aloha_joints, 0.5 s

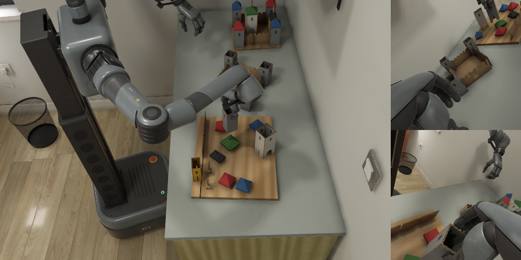R joints 39 85 -42 104 124 -74 -74, 483 -309 182, -3 -1 -100, -9 100 -1, 38, tips 17 19 123, 26 74 125, 6 74 124, -13 42 57. L joints 38 96 -50 132 86 -36 1, 488 231 192, 1 0 -100, -67 74 0, 45, tips 17 -16 123, 26 -78 124, 6 -78 124, -15 -78 121. Torso joints 699. Base. Camera 155 -1202 1232, 13 63 -77, 95 -29 -8
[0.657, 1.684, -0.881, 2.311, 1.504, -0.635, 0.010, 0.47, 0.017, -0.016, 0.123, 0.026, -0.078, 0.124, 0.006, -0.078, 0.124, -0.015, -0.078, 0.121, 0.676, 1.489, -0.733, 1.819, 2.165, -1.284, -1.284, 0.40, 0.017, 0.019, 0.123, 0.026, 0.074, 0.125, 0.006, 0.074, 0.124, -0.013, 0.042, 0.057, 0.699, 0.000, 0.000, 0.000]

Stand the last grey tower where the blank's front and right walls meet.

[0.662, 1.690, -0.875, 2.313, 1.518, -0.640, 0.006, 0.47, 0.017, -0.016, 0.123, 0.026, -0.078, 0.124, 0.006, -0.078, 0.124, -0.016, -0.079, 0.121, 0.763, 1.472, -0.832, 2.115, 1.898, -0.931, -0.610, 0.24, 0.017, 0.032, 0.121, 0.025, 0.067, 0.124, 0.006, 0.069, 0.123, -0.013, 0.042, 0.057, 0.695, 0.000, 0.000, 0.000]
